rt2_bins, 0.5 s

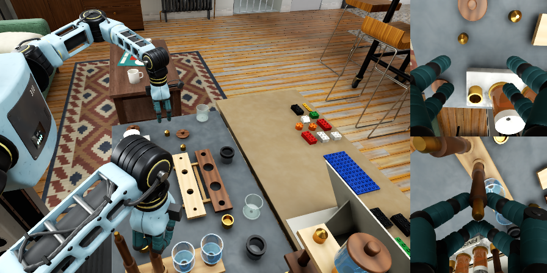R 387 -344 238, 0 -1 -100, 50 87 0, 11, tips 19 -14 129, 19 13 130, -19 5 128, -19 -5 128. L 453 199 149, 0 1 -100, 6 -100 -1, 61, tips 19 38 131, 19 -39 131, -19 -39 131, -19 39 131. Base. Camera 408 -603 731, 20 72 -67, 97 -25 2

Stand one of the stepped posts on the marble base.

0 127 136 171 128 128 128 255 128 127 129 128 129 129 128 130 130 128 126 129 128 128 128 128 128 128 115 128 128 128 128 128 128 128 128 128 128 128 128 128 128 128
